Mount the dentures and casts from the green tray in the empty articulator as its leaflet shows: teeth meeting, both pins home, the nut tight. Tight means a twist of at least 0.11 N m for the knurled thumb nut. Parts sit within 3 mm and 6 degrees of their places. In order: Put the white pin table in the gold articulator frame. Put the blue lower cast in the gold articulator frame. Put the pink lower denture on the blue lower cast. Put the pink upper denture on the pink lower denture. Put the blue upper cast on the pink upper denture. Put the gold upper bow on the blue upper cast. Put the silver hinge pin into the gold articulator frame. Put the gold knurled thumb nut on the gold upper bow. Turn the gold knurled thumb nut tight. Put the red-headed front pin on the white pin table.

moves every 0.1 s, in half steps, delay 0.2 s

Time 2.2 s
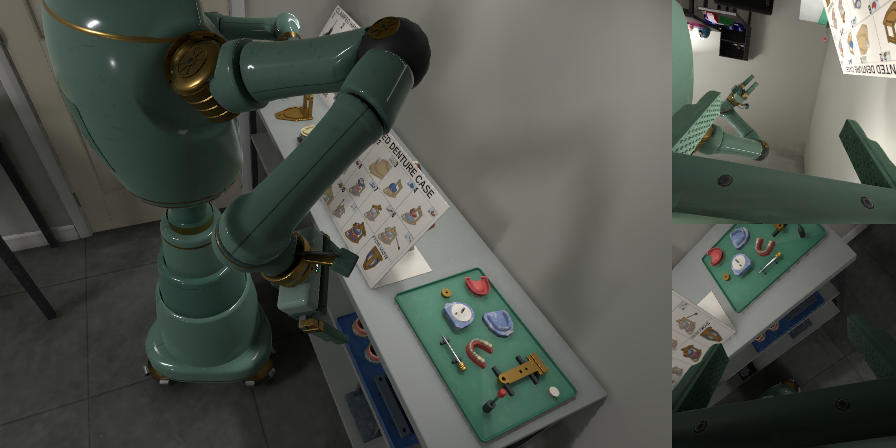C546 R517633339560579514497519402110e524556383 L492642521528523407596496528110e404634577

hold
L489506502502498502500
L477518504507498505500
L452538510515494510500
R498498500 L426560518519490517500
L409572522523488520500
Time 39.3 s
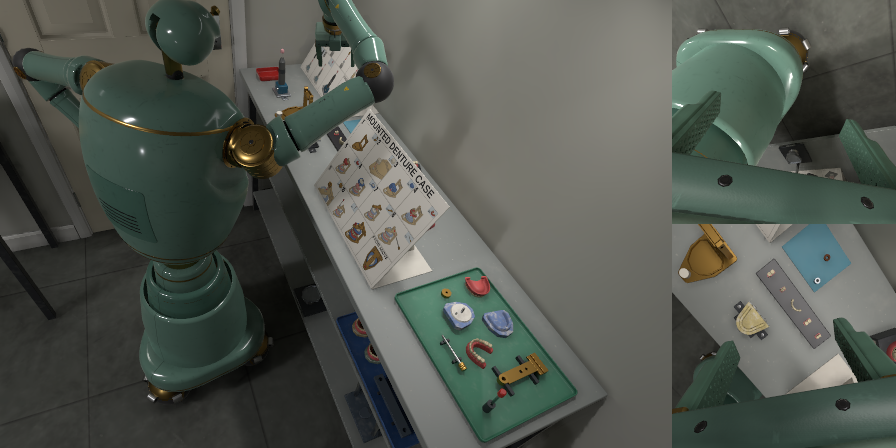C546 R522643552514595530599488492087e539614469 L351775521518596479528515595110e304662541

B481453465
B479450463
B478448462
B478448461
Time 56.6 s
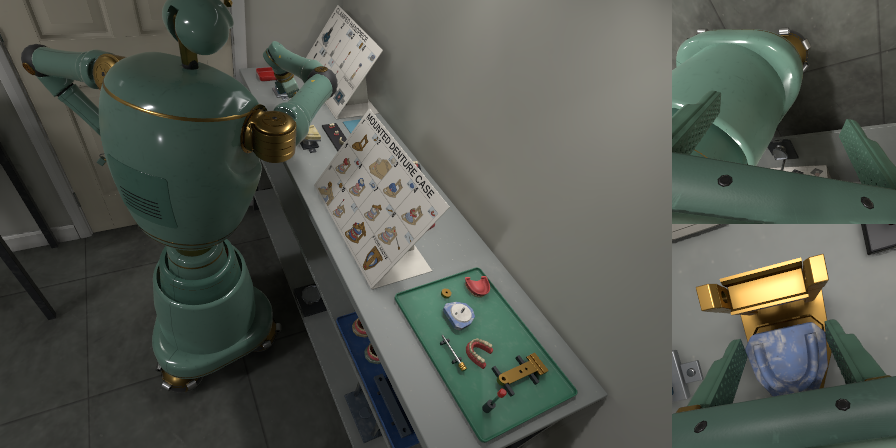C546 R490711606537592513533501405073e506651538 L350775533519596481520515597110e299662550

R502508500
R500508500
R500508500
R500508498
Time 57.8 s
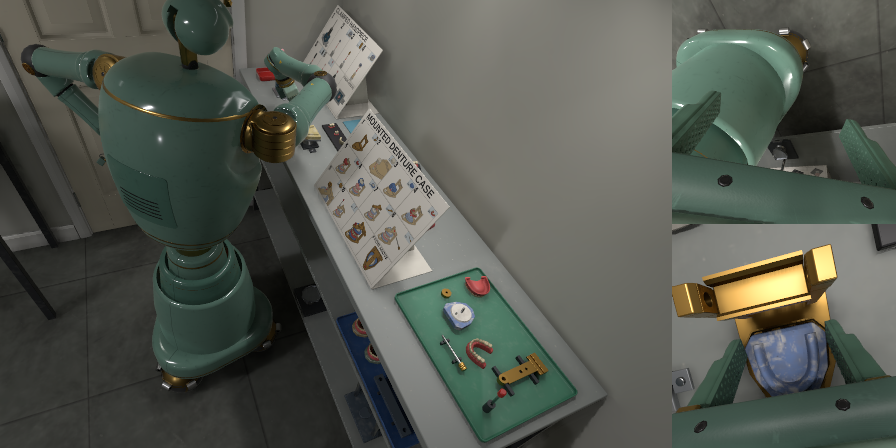C546 R491715607537592514533501405073e506654538 L350775532519596481520515597110e299662550

hold
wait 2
R498500500500500500513
hold
hold
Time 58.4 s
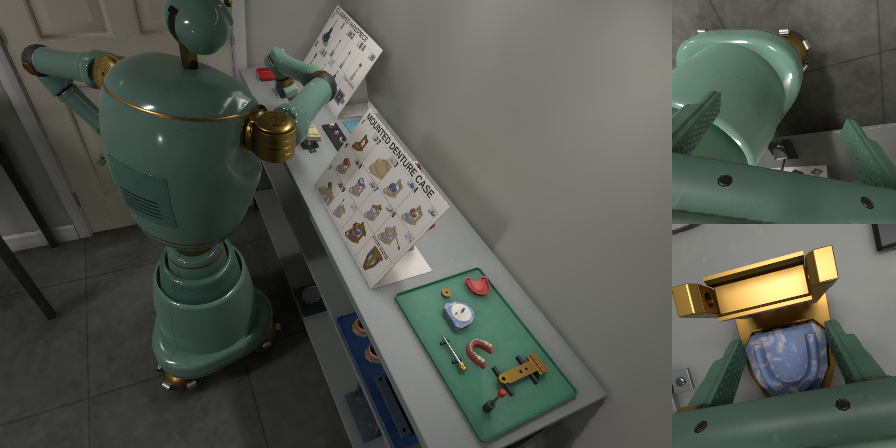C546 R491715607537592514533501405085e506654538 L350775532519596481520515597110e299662550

R500498498
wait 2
R500486500
R502468500
R502444498
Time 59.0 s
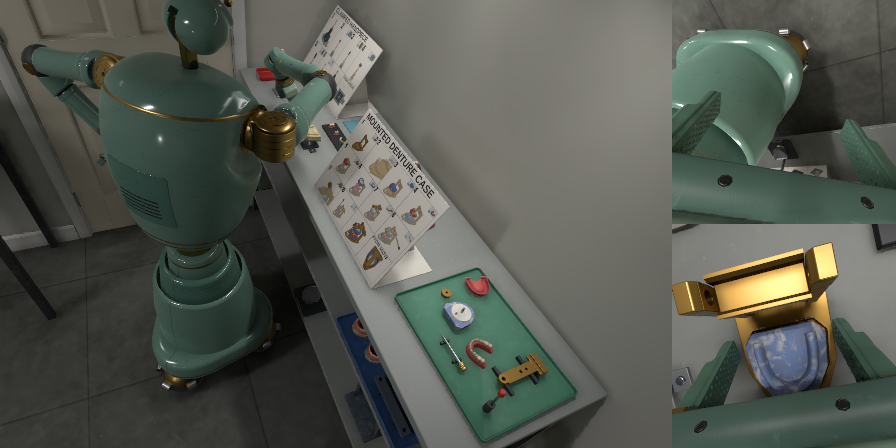C546 R491715607537592514533501405086e506653538 L350775532519596481520515597110e299662550

R500422498498502500500
R502400498
R506386499502502502500
R515382496507500509500
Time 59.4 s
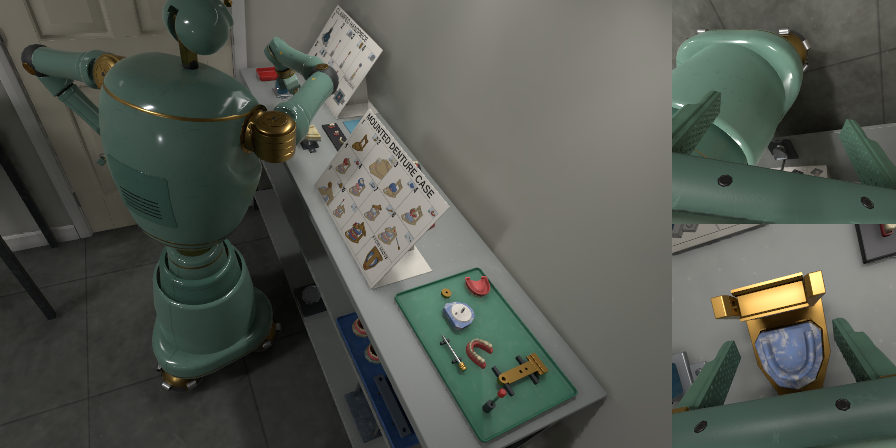C546 R491702607537592513532500405086e507643538 L350775532519596481520515597110e299662550

R524386492511500518496
R534388487514500525500
R543392487518500527500
R550396482520498528500
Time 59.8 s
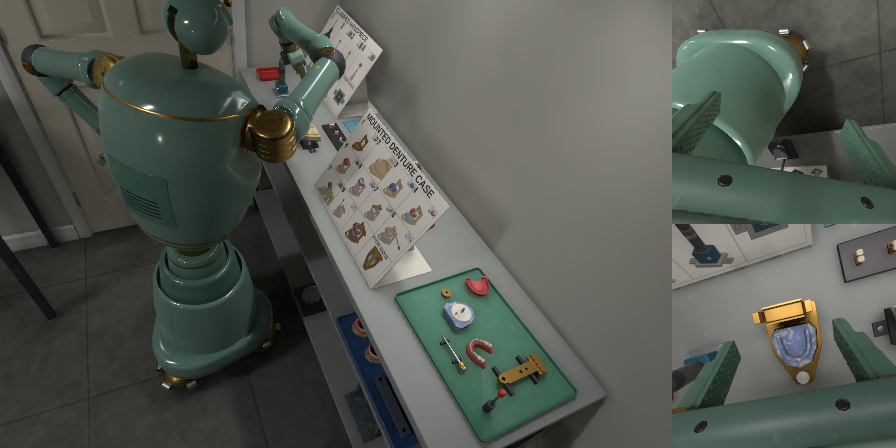C546 R494677605528594519532510406081e515630531 L350775532519596481520515597110e299662550

R558400477517500523500
R574412471512502516500
R585426465507504507500
R594444456502506500500
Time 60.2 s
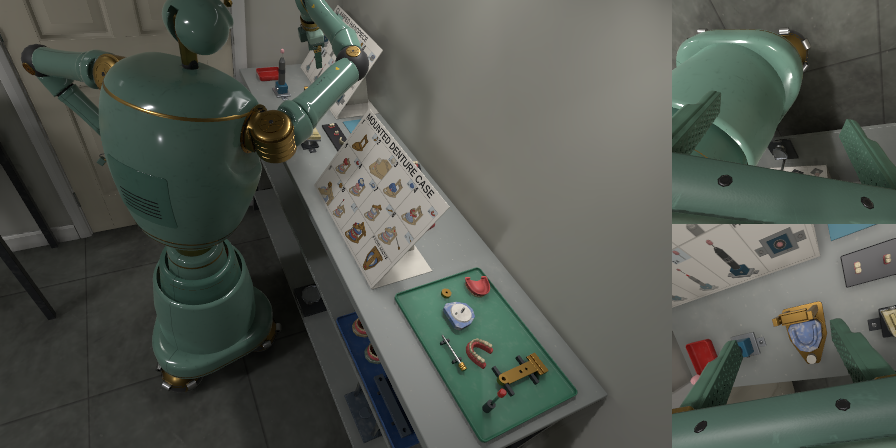C546 R504658602513594531530526408082e526626522 L350775532519596481520515597110e299662550

R603458452497506495500
R603470450495506493500
R597482451497506493500
R573490463497506493500
